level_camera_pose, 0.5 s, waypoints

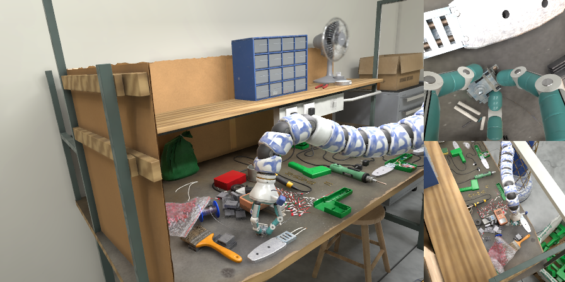R 108 530 804, -17 96 -24, -98 -14 16, 23, tips 0 -24 146, 10 6 142, -20 13 146. Camera 555, -2 27 96, 100 9 0
R527633451483596476402486516023t500500500i500500500m500500500

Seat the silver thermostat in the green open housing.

R545612459454581464411458520008t500508497i499499500m507489496
